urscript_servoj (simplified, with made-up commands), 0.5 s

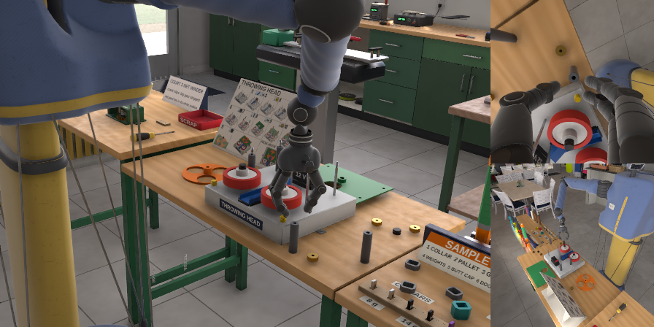R joints 90 82 -126 129 -61 -22 -24, 411 -492 894, 0 0 -100, -91 42 0, 42, tips 0 -33 177, 15 31 178, -15 31 178. Torso joints 872. Base. Camera -516 -1518 1548, 55 75 -36, 81 -58 3
servoj([1.5783, 1.4280, -2.1991, 2.2486, -1.0647, -0.3812, -0.4139])
rq_move(185)
set_thumb([0.000, -0.033, 0.177])
set_index([0.015, 0.031, 0.178])
set_middle([-0.015, 0.031, 0.178])
set_torso([0.872])
set_base([0.000, 0.000, 0.0000])

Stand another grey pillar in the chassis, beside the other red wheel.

servoj([1.5417, 1.4309, -2.1901, 2.2317, -1.0372, -0.3947, -0.4413])
rq_move(186)
set_thumb([0.000, -0.032, 0.177])
